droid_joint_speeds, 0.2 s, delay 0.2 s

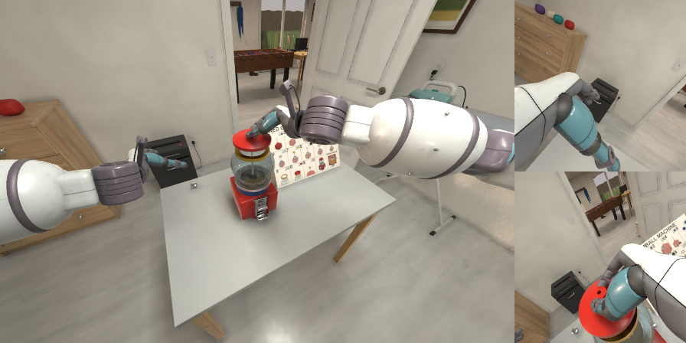R joints 111 49 -81 124 38 -54 128, 734 14 1107, 24 79 -57, 95 -30 -2, 12, tips 22 36 152, 23 80 154, 9 56 78. L joints 117 73 -105 132 14 -73 162, 721 328 999, 74 -35 -57, -43 -91 0, 119, tips 22 14 152, 30 -130 153, 5 -131 154. Torso joints 417. Base. Head 0 41. Camera 227 0 1377, 75 0 -66, 0 -100 0

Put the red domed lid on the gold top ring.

[0.00, 0.00, 0.00, 0.00, 0.00, 0.00, 0.00, 1.00, 0.000, 0.000, 0.000, 0.000, 0.000, 0.000, 0.000, 0.000, 0.000, 0.00, 0.00, 0.00, 0.00, 0.00, 0.00, 0.00, 0.00, 0.000, 0.000, 0.000, 0.000, 0.000, 0.000, 0.000, 0.000, 0.000, 0.000, 0.000, 0.000, 0.00, 0.00, 0.00]
